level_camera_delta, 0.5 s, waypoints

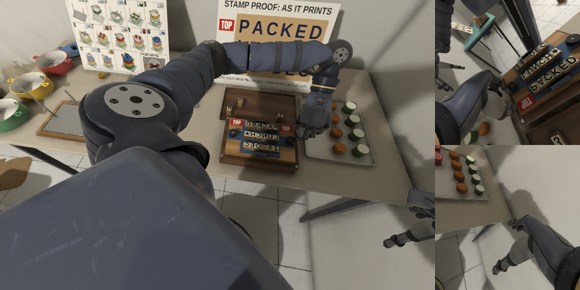R 420 438 40, 0 100 0, 83 0 56, 96, tips 15 -12 123, 21 106 124, 4 106 125, -13 107 122, -28 104 102. L 251 467 313, 1 100 0, 24 0 97, 17, tips 16 -23 124, 15 -66 125, 6 -43 74, -10 -40 65, -21 -39 59. Base. Head 56 60. Camera 547, 0 87 50, 100 0 0

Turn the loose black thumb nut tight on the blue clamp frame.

R499499500500500500500 L479501492500500500505t500500500i500491501m500500499r500500500l500500500 B500500500 E500500
